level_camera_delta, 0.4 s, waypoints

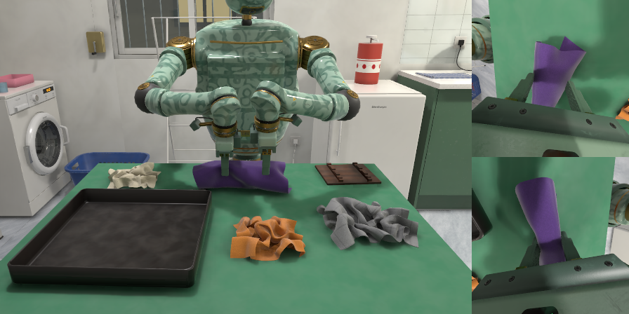R -33 409 995, -1 97 25, 0 -25 97, 39. L 83 395 986, 0 97 24, -1 24 -97, 63. Base. Camera 479, 0 36 93, 100 1 0

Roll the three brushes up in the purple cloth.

R500500500500500500492 L501512503500500500496 B500500500
